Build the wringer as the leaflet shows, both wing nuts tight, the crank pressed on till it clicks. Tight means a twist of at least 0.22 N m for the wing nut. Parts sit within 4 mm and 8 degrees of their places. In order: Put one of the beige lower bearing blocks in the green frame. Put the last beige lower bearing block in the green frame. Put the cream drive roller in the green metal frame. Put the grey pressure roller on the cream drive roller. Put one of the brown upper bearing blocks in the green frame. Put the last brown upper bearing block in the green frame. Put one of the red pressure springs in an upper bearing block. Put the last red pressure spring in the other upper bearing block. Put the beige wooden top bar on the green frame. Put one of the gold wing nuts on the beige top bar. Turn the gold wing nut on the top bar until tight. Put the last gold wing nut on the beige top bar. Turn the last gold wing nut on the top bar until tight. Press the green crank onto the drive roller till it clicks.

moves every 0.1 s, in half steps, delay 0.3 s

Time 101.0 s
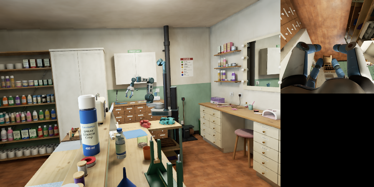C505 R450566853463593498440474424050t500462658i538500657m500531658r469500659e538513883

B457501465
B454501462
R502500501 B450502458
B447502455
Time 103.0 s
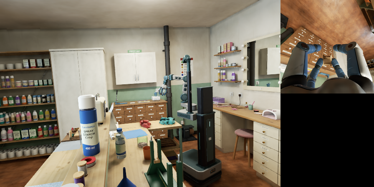C505 R583567870472593524404474488050t500462658i538500657m500531658r469500659e667513830

B425505435
B425505436
B426505437
B428505438
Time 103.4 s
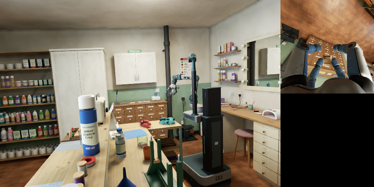C505 R616567857478593529404474508050t500462658i538500657m500531658r469500659e691513801

B429505439
B430504441
B431504443
B433504444
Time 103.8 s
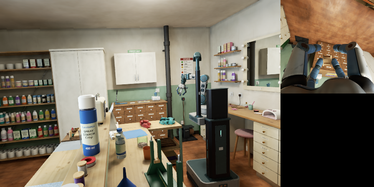C505 R647566838484593533407474528050t500462658i538500657m500531658r469500659e708513768

B435504445
B438503448
B440503450
B442503452
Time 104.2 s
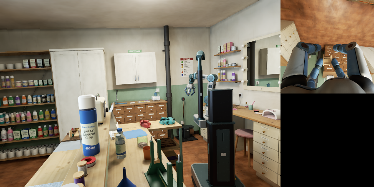C505 R670566815491593536414474545050t500462658i538500657m500531658r469500659e717513735

B444503454
B448502457
B451502460
R499500502 B453502462
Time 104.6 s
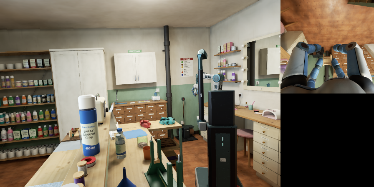C505 R688566792497593537423474558050t500462658i538500657m500531658r469500659e721513705

B456501465
B460501468
B464501470
B467501472
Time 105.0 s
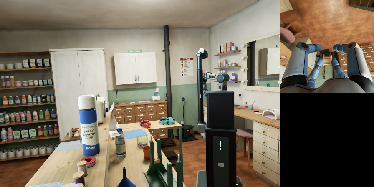C505 R698566770502593537431474568050t500462658i538500657m500531658r469500659e719513680

R500500500 B471500477
B474500480
B478500482
R499500502 B482500484
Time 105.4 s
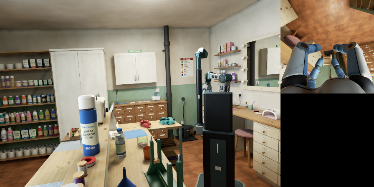C505 R704566754505593536439474575050t500462658i538500657m500531658r469500659e716513661

B486500487
B490500490
B494500493
hold
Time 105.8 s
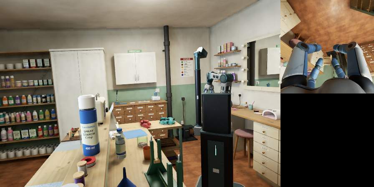C505 R706566743507593536443474578050t500462658i538500657m500531658r469500659e713513651

B497500499
B492500503
B486500508
B481500514
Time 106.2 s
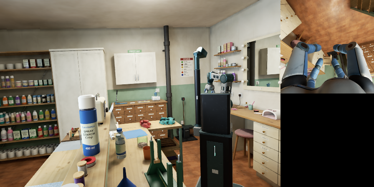C505 R707566740508593536444474579050t500462658i538500657m500531658r469500659e712513648

B476499519
B470499523
B465499526
R497498497 B460499528
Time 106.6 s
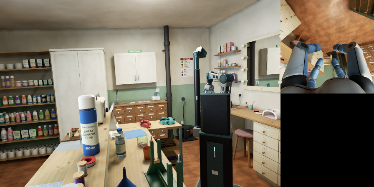C505 R702566736507593536443474578050t500462658i538500657m500531658r469500659e709513644

R498500499 B455498532
B451498534
B447498536
B443498538
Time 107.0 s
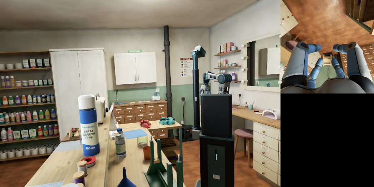C505 R685566725505593536437474574050t500462658i538500657m500531658r469500659e699513633

B439497541
B436497543
B434497543
B432497544
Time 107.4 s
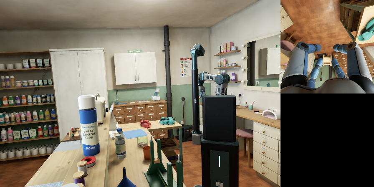C505 R661567706501593537430475567050t500462658i538500657m500531658r469500659e685513616

B430496546
B428496548
B426496547
B426496546
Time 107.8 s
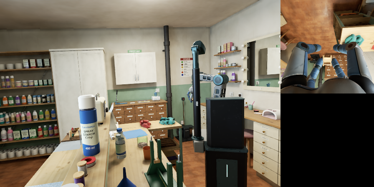C505 R635567679496593536421475556050t500462658i538500657m500531658r469500659e670513593

B426496547
R500500500 B426496547
B427496547
B428496546
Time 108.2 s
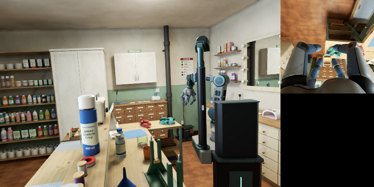C505 R610566644491593536414475544050t500462658i538500657m500531658r469500659e658513564

B430497545
B432497543
B434497544
B436497542
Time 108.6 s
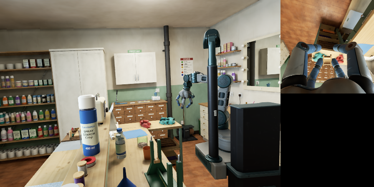C505 R591566606485593534408475531050t500462658i538500657m500531658r469500659e650513534

B440497539
B444497536
B447498534
B451498530
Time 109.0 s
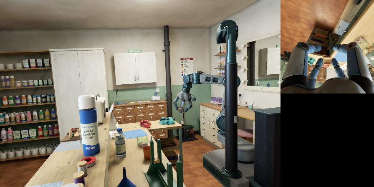C505 R578566569481593532405475518050t500462658i538500657m500531658r469500659e647513506

B455498528
B460498525
R501500503 B465499520
B471499516
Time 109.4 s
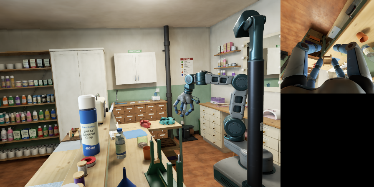C505 R572566539478593529404474507050t500462658i538500657m500531658r469500659e647513484

B476499513
B481499510
B486500506
B492500503
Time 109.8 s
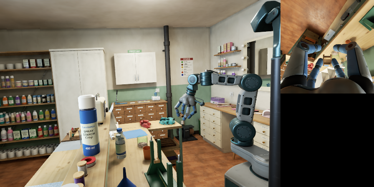C505 R570566518476593528403474500050t500462658i538500657m500531658r469500659e649513469

hold
hold
hold
hold
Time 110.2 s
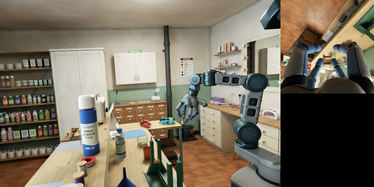C505 R570566510475593527403474498050t500462658i538500657m500531658r469500659e650513463

hold
hold
hold
hold
